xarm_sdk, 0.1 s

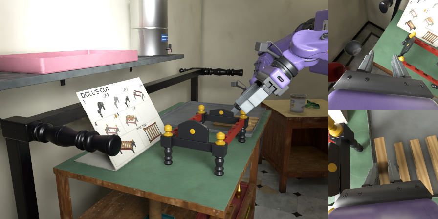R 421 -283 837, 53 -29 -80, -48 -88 -1, 29. L 542 259 1027, 70 -10 -71, -14 -99 0, 50. Base. Camera 793 993 1204, -5 -97 -25, -100 5 -1
right.set_servo_cartesian([420.7, -283.2, 837.0, -179.5, -37.1, -29.2])
right.set_gripper_position(261)
left.set_servo_cartesian([542.1, 258.7, 1027.0, 179.9, -44.8, -7.8])
left.set_gripper_position(455)
base.move(0.0, 0.0, 0.0)

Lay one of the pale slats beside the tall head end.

right.set_servo_cartesian([433.4, -264.2, 904.0, -179.7, -37.1, -29.1])
right.set_gripper_position(13)
left.set_servo_cartesian([542.0, 258.8, 1027.2, 179.8, -44.8, -7.8])
